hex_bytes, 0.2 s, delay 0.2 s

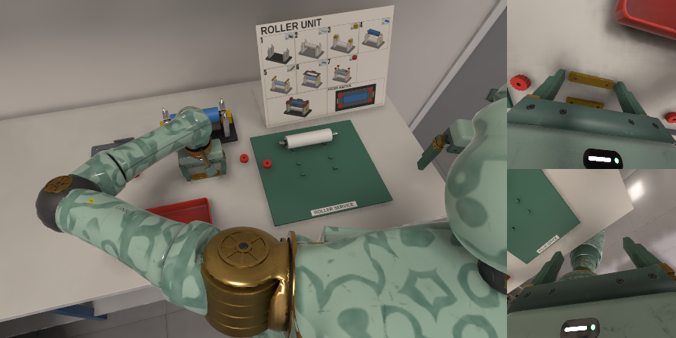R 426 517 325, 0 100 0, 99 0 -16, 110. L -134 711 424, 1 100 -1, -97 0 -22, 93. Base. Camera 1584, 0 85 53, 100 0 0

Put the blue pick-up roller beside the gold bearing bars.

8008008008008008000007617FA6BC8007FD853287800800800
